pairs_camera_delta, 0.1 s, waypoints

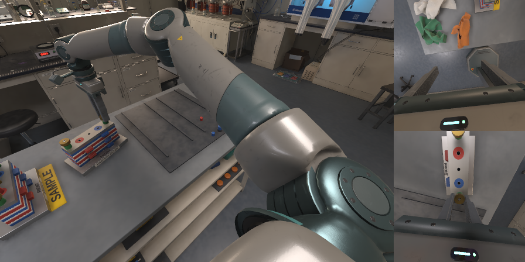R -378 -59 699, -1 74 68, -77 -44 47, 29. L -501 208 52, 0 74 68, 73 -47 50, 128. Base. Head -43 42. Camera 570, 0 -74 -68

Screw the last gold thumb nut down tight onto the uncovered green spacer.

R: position x=+1 y=+0 z=+0 rotation rx=-0.1 ry=+18.2 rz=+16.5 grip=-14 | L: position x=+0 y=+0 z=+0 rotation rx=-0.1 ry=-0.3 rz=+0.3 | base forward=+0 left=+0 turn_left=+0.0 | head pan=+0.1 tilt=+0.0
